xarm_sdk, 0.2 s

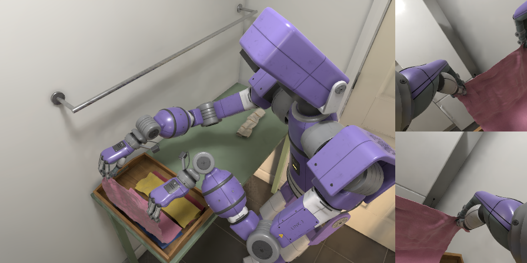R 663 -162 222, 42 16 -89, 85 29 45, 0, tips 14 44 124, 22 51 126, 4 50 126, -13 47 122. L 533 23 222, 44 13 -89, -81 -38 -45, 0, tips 16 -42 126, 23 -52 126, 5 -48 126, -13 -47 122. Base. Camera 501 494 972, -18 -72 -68, -97 26 -2
right.set_servo_cartesian([663.3, -162.3, 221.7, 153.2, -0.8, 109.1])
right.set_gripper_position(0)
right.move_thumb(14.5, 43.6, 124.0)
right.move_index(22.4, 51.4, 126.0)
right.move_middle(3.9, 49.6, 126.4)
right.move_ring(-12.8, 46.8, 121.6)
left.set_servo_cartesian([533.2, 22.5, 222.2, -153.2, -3.6, -66.7])
left.set_gripper_position(0)
left.move_thumb(15.6, -42.1, 125.8)
left.move_index(22.7, -52.5, 126.4)
left.move_middle(4.8, -47.7, 126.2)
left.move_ring(-12.8, -46.7, 121.8)
base.move(0.0, 0.0, 0.0)

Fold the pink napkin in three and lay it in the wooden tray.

right.set_servo_cartesian([655.9, -167.4, 214.5, 154.4, -0.9, 109.2])
right.set_gripper_position(4)
right.move_thumb(16.6, 57.4, 118.3)
right.move_index(20.0, 41.0, 122.3)
right.move_middle(4.5, 42.6, 123.2)
left.set_servo_cartesian([525.8, 16.6, 214.4, -154.4, -3.6, -66.6])
left.move_thumb(16.6, -62.0, 119.2)
left.move_index(20.3, -40.1, 122.1)
left.move_middle(4.8, -42.8, 123.4)
